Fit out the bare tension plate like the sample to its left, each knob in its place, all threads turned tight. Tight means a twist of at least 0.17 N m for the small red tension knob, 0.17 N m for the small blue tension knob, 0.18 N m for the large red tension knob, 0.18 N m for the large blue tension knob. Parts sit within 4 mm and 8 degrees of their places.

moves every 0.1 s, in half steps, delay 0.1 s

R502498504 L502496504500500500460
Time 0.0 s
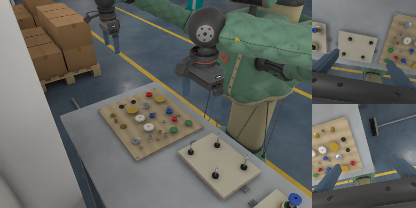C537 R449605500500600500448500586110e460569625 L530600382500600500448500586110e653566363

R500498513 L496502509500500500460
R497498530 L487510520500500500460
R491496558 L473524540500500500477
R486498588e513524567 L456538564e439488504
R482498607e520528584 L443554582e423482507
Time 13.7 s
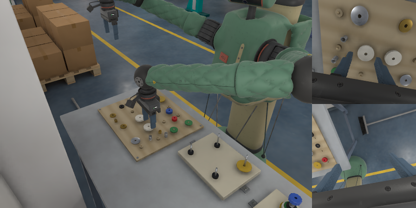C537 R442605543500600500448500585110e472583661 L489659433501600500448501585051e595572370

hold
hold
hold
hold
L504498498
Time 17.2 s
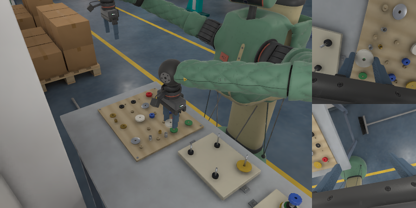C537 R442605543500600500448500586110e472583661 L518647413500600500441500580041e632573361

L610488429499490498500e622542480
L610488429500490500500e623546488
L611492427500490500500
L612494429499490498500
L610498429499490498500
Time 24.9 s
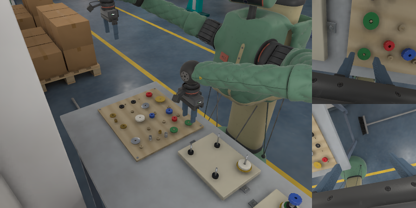C537 R442605543500600500448500586110e472583661 L532660439500600500448500586043e626574361

L504528498
L504524498
hold
L503504501
hold
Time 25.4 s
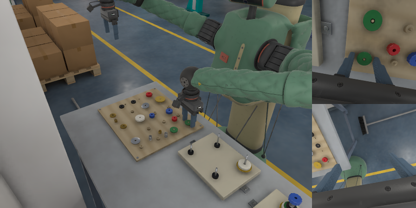C537 R442605543500600500448500586110e472583661 L532665439500600500448500586043e625576360

L503498501500500500486
L502498499
hold
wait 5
L502484499
L504464498
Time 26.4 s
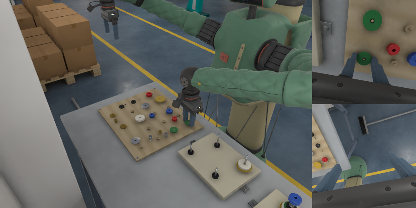C537 R442605543500600500448500586110e472583661 L532665439500600500448500586033e625576360

L510438488e526480503
L521420471500498500500e550480502
L540424442500492500500e585502491
L560442414500488500500e614526486
L571462395500486500500e629544485
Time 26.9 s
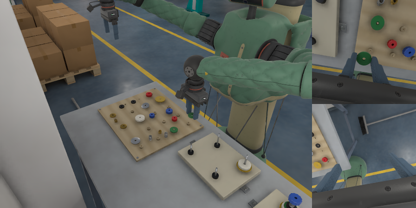C537 R442605543500600500448500585110e472583661 L537649430500600500445500584033e644575359

L575476391500486500500e627556490
L576488388499486498500e624562494
L573496392499486498500
L574498389497486499500
L574500389497486499500
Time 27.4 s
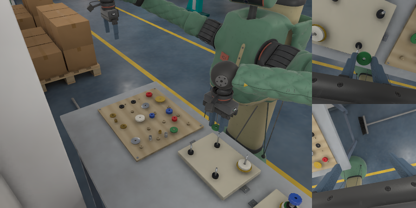C537 R442605543500600500448500586110e472583661 L556645402500600501435499576033e678593359

L571500395497488499500
L561500412499490498500
R501498502 L544500436499492498500
L527500460500494500500
L512498483
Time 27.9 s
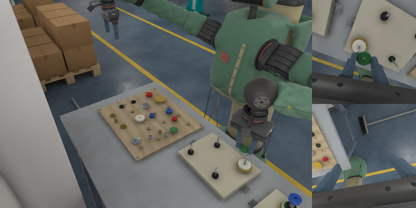C537 R442605542500600500448500586110e472583661 L572646379500600501428500570033e696609362

hold
L501496502497500499500
L501498502
hold
hold
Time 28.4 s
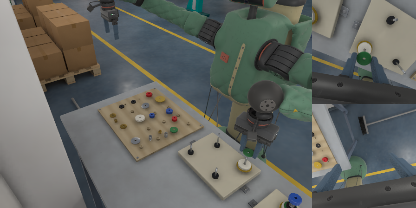C537 R442605542500600500448500585110e472583661 L572646378500600500428500569033e696609363

hold
L500496504
hold
L500496504
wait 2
L501496502
L501502502e495490498
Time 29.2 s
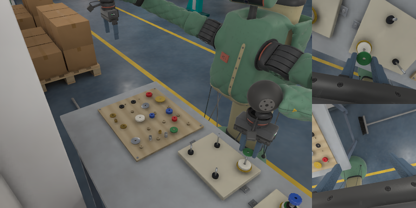C537 R442605543500600500448500586110e472583661 L572646378500600500428500569033e696609362

L501512502e495492498
L501522502500508500500e495496498
L501530502500522500500
L501528502500548500500
L501518502500578500500
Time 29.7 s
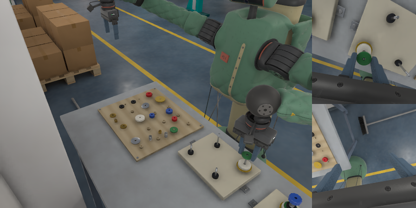C537 R442605543500600500448500586110e472583661 L572651378500600500436500577033e697610363

L501508502500576500500
L503504501500542500500
hold
hold
L501498502
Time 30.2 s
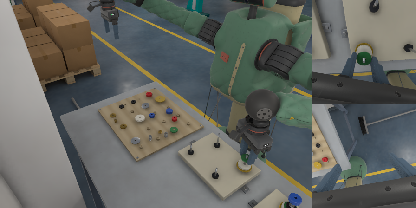C537 R442605543500600500448500586110e472583661 L572654378500600500472500596033e697611363

L502502504
L502516504
L501526502
L501526502
L501518502
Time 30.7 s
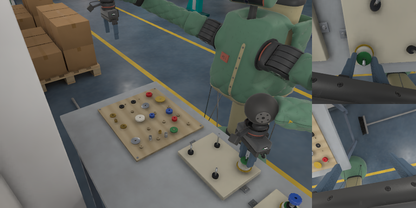C537 R442605543500600500448500586110e472583661 L572658378500600500472500596033e697612363

hold
hold
hold
L501498502500502500510
L501498502500502500508
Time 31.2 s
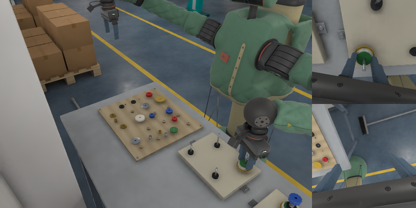C537 R442605543500600500448500586110e472583661 L572659378500600500472500596033e697612363

hold
hold
hold
hold
hold
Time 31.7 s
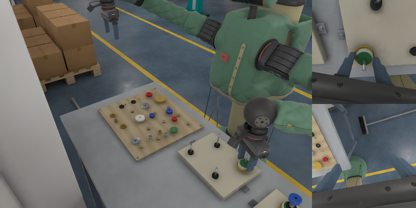C537 R442605542500600500448500586110e472583661 L572660378500600500472500596041e697612363

hold
hold
L501484502
L501466502
L499444503
L496432509500498500493e482466496
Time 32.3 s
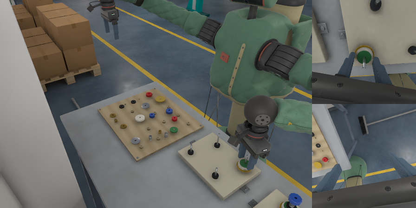C537 R442605542500600500448500586110e472583661 L572655378500600500472500596041e697611363

L478438527e463452489
L456454546500496500500e438440484
L431476572500496500500e407424479
L416492587500494500500e387416480
L410498597500494500500e374412485
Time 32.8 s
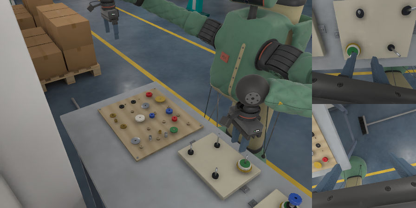C537 R442605542500600500448500586110e472583661 L561645389500600500470500595034e680595359

L408500597500492500500e368416490
L410502597501492502500e362426497
L410506594501494502500e360432505
L410510597501494502500
L410514594501494502500
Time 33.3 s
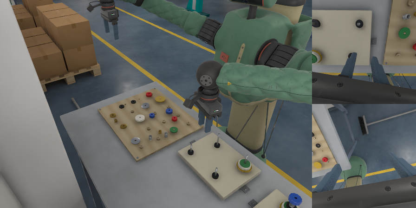C537 R442605543500600500448500585110e472583661 L537646413501600500464501593034e647576359

L407516596501494502500e349458524
L408516593501494502500e351458534
L410514594501492502500
L411514591501492502500
L411516591501494502500e360486550
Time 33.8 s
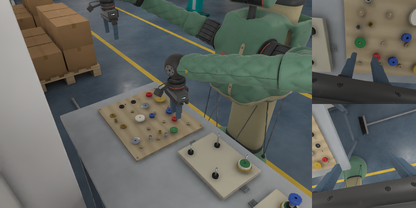C537 R442605543500600500448500585110e472583661 L513650438501600500458501591034e610566368

L410516592501494502500e361488558
L410514592501494502500e366494562
L411514591501494502500e374502565
L413514590501492502500e378506570
L412514588501492502500e382512572
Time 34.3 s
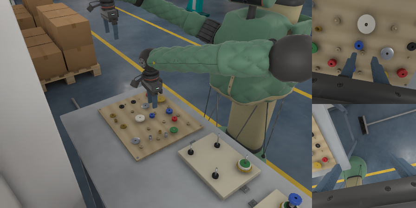C537 R442605543500600500448500586110e472583661 L489655462501600500453501588034e577563385

L419512583499494503500e394516571
L429512573499496503500e410520563
L448508553501496502500e433518549
L469504531
L488500513
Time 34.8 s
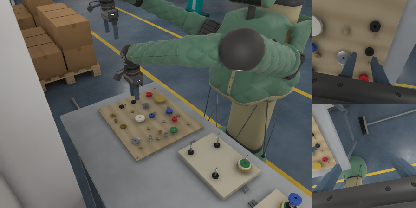C537 R442605543500600500448500585110e472582661 L471659480500600500449501586034e559564398

hold
hold
hold
hold
hold
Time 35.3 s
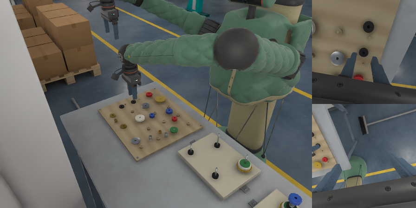C537 R442605543500600500448500586110e472582661 L469659482500600500448500586034e557565399

L504498498
L504498496
hold
hold
hold
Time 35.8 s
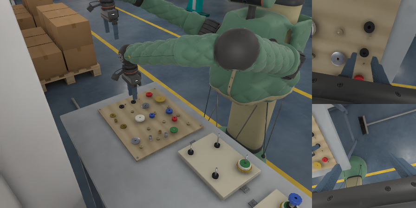C537 R442605543500600500448500586110e472582661 L469659481500600500448500586034e558565399

L503514501
L503530501
L502538499
L502530499
L502518499
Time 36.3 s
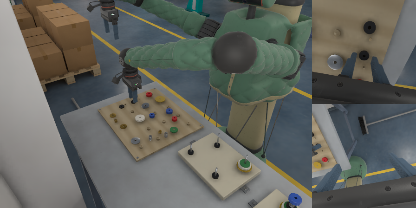C537 R442605543500600500448500586110e472582661 L469665482500600500448500586034e556568399

hold
hold
L503496501500500500486
hold
hold
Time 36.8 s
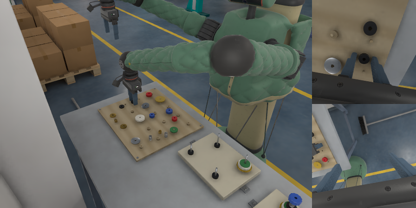C537 R442605543500600500448500586110e472582661 L469667482500600500448500586023e555569399

L504498498
Le492502506
hold
hold
hold
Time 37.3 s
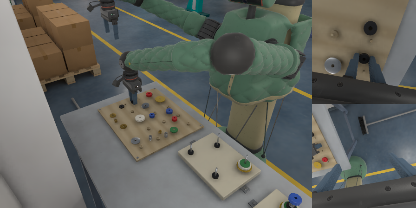C537 R442605543500600500448500586110e472582661 L469667482500600500448500586023e555568399

hold
L502482499
L504462498
L510434493
L523416479e532472488
L548426454500496500500e557470467
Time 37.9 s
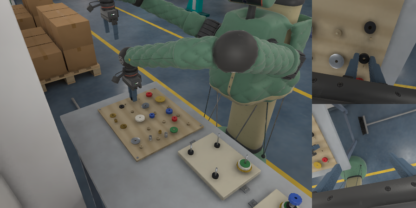C537 R442605543500600500448500585110e472582661 L470658481500600500448500586023e561563397

L573448428500494500500e578482446
L590470408500492500500e595494430
L597486403500492500500e602506427
L598492404499492498500e605508432
L598492402499494498500e610514434
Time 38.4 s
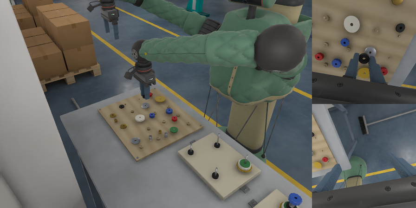C537 R442605543500600500448500586110e472582661 L490648460499600500443499582023e588560380

L600490401499494498500e618520437
L599492404500494500500e618524446
L599492404500492500500e623528450
L598490404499492498500e624534454
L598492402499492498500e628540461
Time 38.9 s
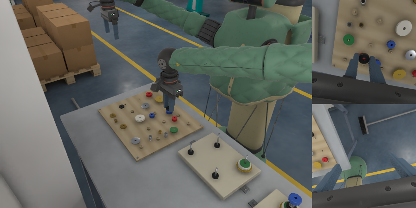C537 R442605543500600500448500586110e472583661 L516647435499600500438499579023e623565365

L598492402499494498500e631548466
L599492399499494498500e635556471
L598492402499492498500e631560480
L597494403499492498500e630564487
L598496402500492500500e630570496
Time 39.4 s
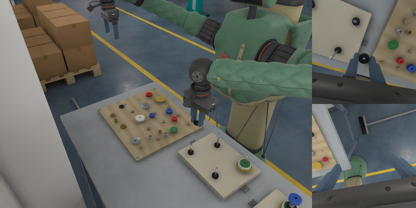C537 R442605543500600500448500586110e472583661 L541645409500600500433500575023e661580359

L597498403500494500500
L598498402499492498500
L591500410
L581500420497494499500
L558500442
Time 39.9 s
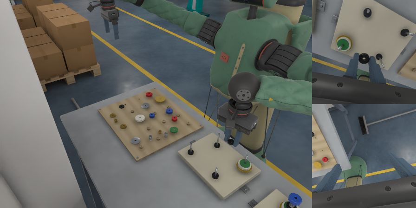C537 R442605543500600500448500586110e472583661 L566645385500600501429499571023e692603361

L538498463499496498500
L518496482
hold
hold
hold
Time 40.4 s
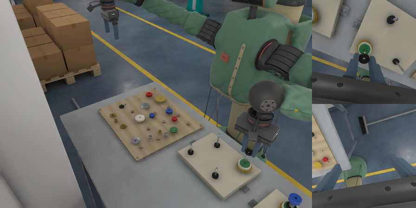C537 R442605542500600500448500586110e472583661 L573646378500600500428500569023e697608363

hold
hold
L499496503
L498496505
hold
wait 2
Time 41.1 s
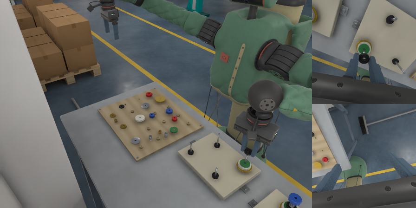C537 R442605542500600500448500586110e472583661 L572645378500600500428500569023e696608363

L501506502
L501518502500504500500
L501528502500516500500
L501530502498532501500
L503522501498552501500
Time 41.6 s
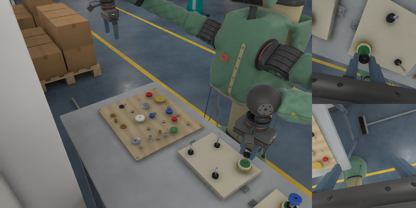C537 R442605543500600500448500586110e472583661 L572651378500600500436500577023e697610363

L503510501500566500500
L501504502500566500500
L499502503500540500500
hold
hold
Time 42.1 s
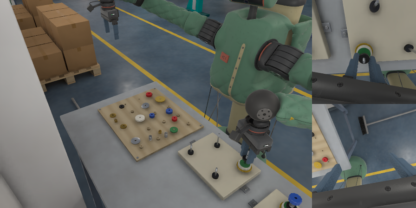C537 R442605542500600500448500586110e472583661 L572653378500600500472500596023e697611363

L501508502
L501518502
L503522501
L503518501
L502510504
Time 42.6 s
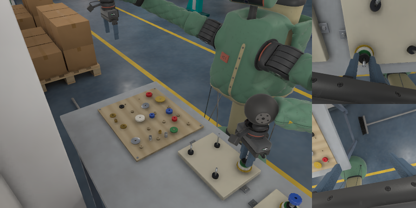C537 R442605542500600500448500586110e472583661 L572657378500600500472500596023e697612363

hold
hold
hold
L501498502500500500510
L501498502500500500508
hold
